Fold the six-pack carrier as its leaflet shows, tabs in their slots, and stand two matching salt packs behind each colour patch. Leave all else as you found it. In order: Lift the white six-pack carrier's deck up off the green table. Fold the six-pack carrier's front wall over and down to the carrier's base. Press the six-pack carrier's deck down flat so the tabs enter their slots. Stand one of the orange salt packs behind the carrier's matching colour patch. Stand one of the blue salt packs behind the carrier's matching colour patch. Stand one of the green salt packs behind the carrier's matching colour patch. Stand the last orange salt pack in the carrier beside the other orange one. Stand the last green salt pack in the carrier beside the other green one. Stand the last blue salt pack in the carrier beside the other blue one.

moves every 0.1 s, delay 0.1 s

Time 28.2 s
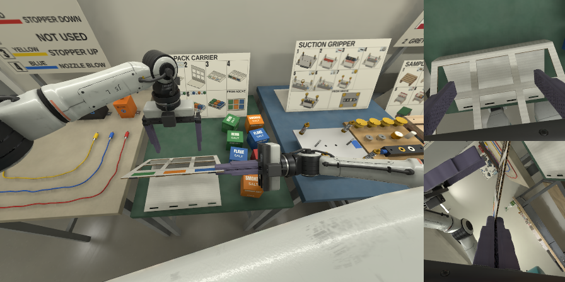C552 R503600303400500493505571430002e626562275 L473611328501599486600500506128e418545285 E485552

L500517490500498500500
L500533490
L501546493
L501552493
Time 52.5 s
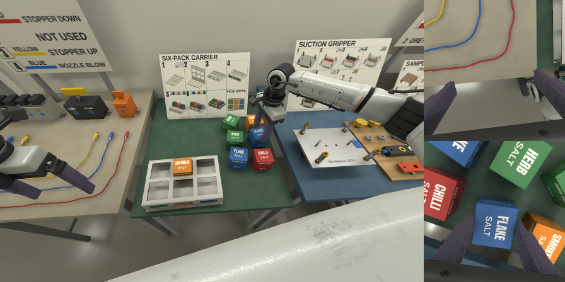C552 R552630360500600500472500596062e604554305 L402605289500600500600501510128e367540223 E485552

R477461486501503502500
R469472479501503502500
R462484475502504503500
R460492474502504503500
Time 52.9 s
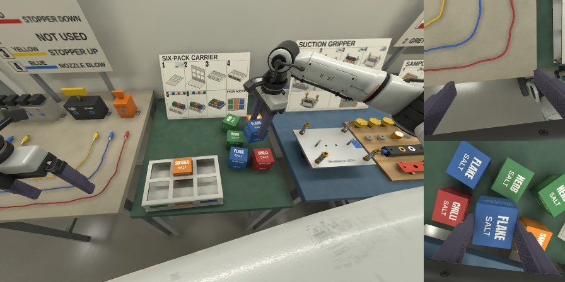C552 R545613355498600502476497597062e604550306 L402605289499600500600501510128e367540223 E485552

R459497473501503502500
R458499473500503502500
R459500472501503503500
R459500472501503503500e479503510
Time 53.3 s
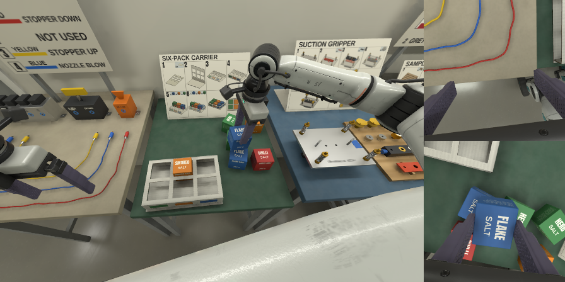C552 R524610342494600505482494598062e597552310 L402605289499600500600501510128e367540223 E485552

R459500472501504503500
R459501474501504502500
R463506476501503502500
R469510480501502503500
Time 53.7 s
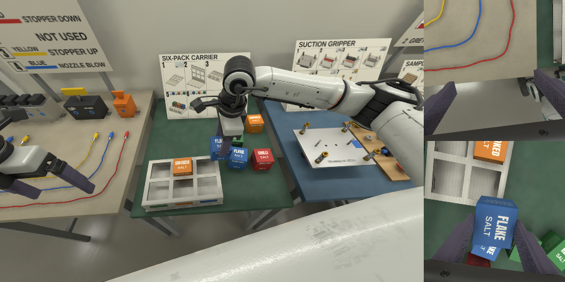C552 R506611330491599508488491599062e586554314 L402605289499600500600501510128e367540223 E485552

R479513485
R489514492500501501500
R495508497
R499502499
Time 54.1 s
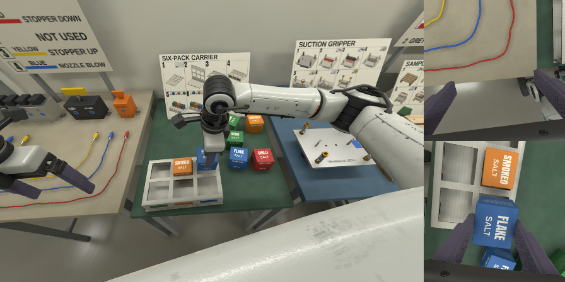C552 R496616324489599509491490599062e579558316 L402605289499600500600501510128e367540223 E485552

hold
hold
hold
R500500500
R501502500
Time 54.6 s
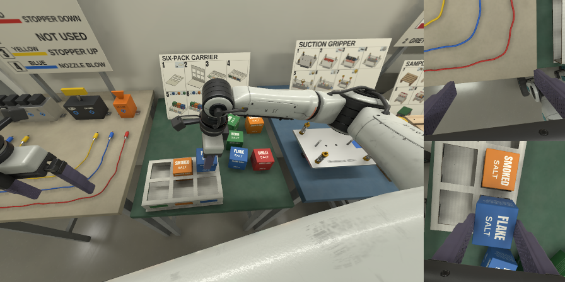C552 R496617323489599509491490599062e578558315 L402605289500600500600501510128e367540223 E485552

R501503500
R500504500
R501505498
R503505497
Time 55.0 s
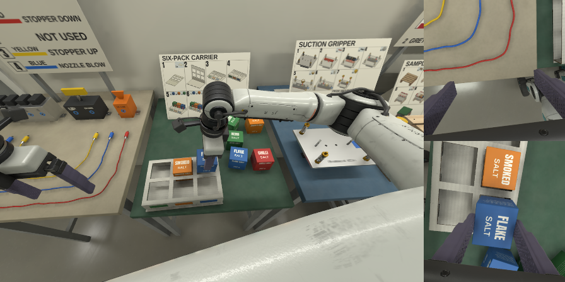C552 R496619323489599509491490599062e579559315 L402605289500600500600501510128e367540223 E485552

R502505499499500499500
R499506501497500497500
R497509502495500494500
R496512502495500493500
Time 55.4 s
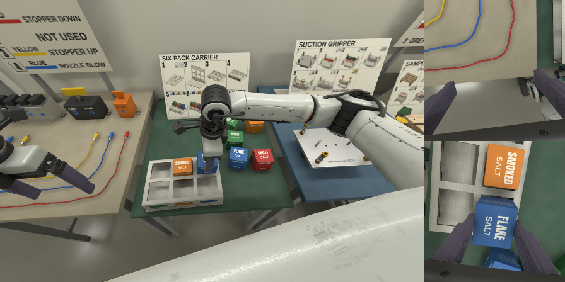C552 R497622323492600506491493599062e578560315 L402605289499600500600501510128e367540223 E485552

R497516502496500494500
R498519502497500497500
R499517501499500499500
R500512500
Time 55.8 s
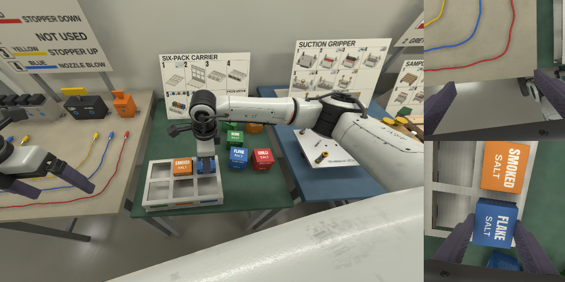C552 R495630324500600500491500600062e571562316 L402605289499600500600501510128e367540223 E485552

R499505500
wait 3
R500500500500500500514
R500500500500500500507
hold
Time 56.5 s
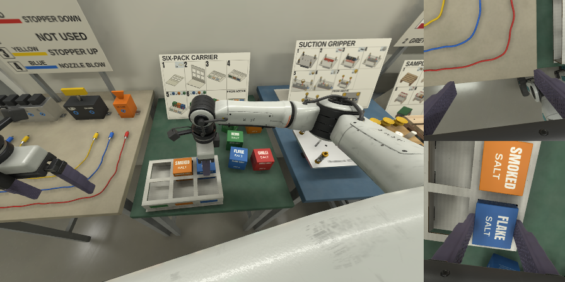C552 R495632324500600500491500600062e570564315 L402605289500600500600501510128e367540223 E485552

hold
hold
hold
R500487500
R502474503500501500520
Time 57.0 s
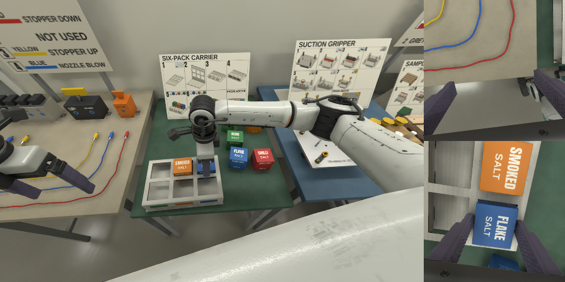C552 R495632324500600500491500600069e570564315 L402605289500600500600501510128e367540223 E485552

R508475517500504500500
R516484532500508500500
R520491541500511500500
R521497543500513500500
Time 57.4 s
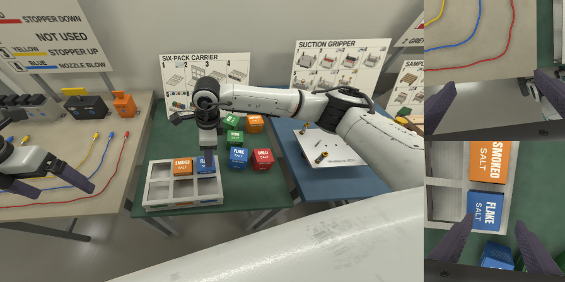C552 R499623331500600500497500600069e573559317 L402605289500600500600500510128e367540223 E485552

R521499544500514500500
R521499544500514500500
R521500543501514499500
R521500543501514499500
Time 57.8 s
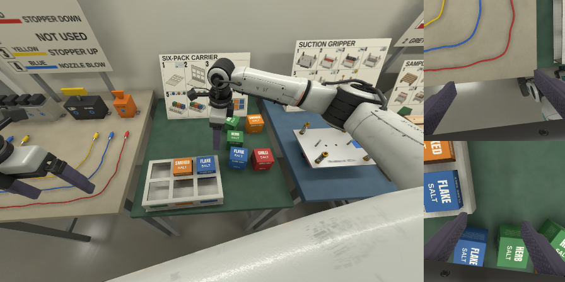C552 R508622351499600499518501598089e575556317 L402605289500600500600501510128e367540223 E485552

R520500544501513500500
R520500543501513500500
R520500539501513500500
R517500535501511500500
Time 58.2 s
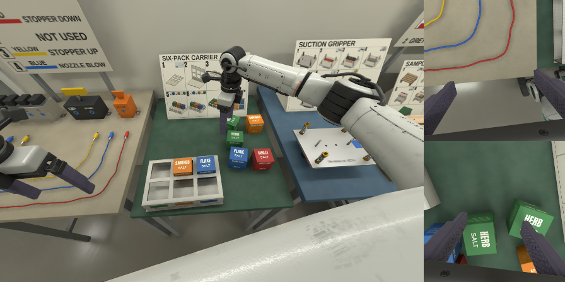C552 R516622367500600499535501594089e572554318 L402605289499600500600501510128e367540223 E485552

R513500528501509500500
R508500520501506499500
R504500511501503499500
hold
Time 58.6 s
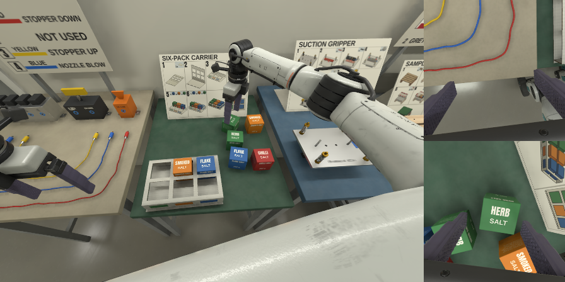C552 R524622381499600499550501587089e565551319 L402605289499600500600501510128e367540223 E485552

R500500500501500500500
R500500500
R500502500
R500512501
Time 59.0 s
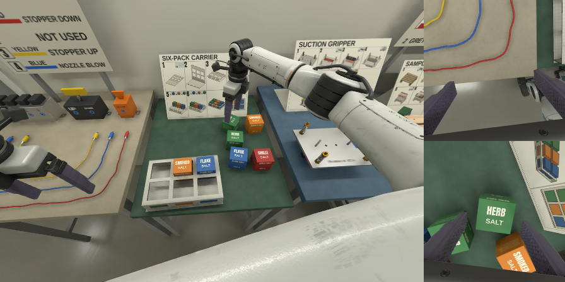C552 R524622383500600500551500586089e564551320 L402605289500600500600501510128e367540223 E485552

R500522501
R500524500
R500521500500500500460
R500514500500500500460
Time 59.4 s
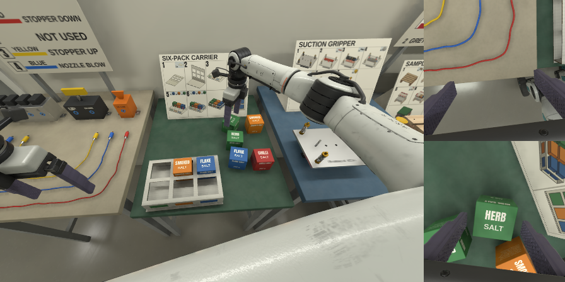C552 R524629383500600500551500586089e563554319 L402605289500600500600501510128e367540223 E485552

R500506500501500500460
hold
hold
R500500500499500500460
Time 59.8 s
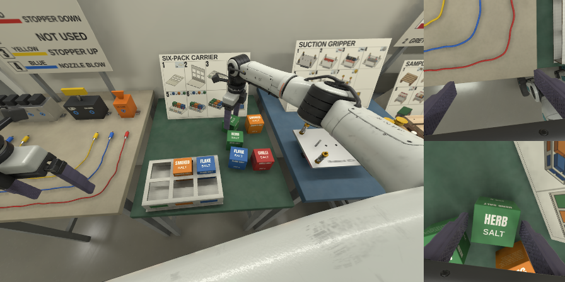C552 R524633383500600501551499586074e562556318 L402605289500600500600501510128e367540223 E485552

R499500500499500500490
R499500500500500500490
R500500500500500500490
hold
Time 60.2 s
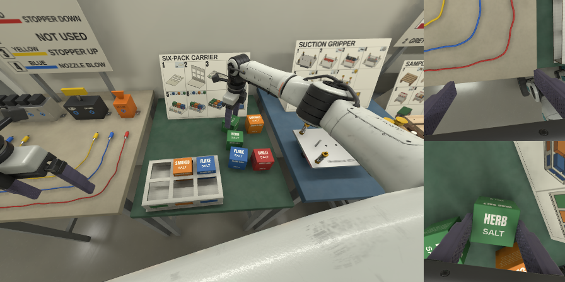C552 R524633383500600500551500586068e561556319 L402605289500600500600501510128e367540223 E485552

hold
hold
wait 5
R501500499
hold
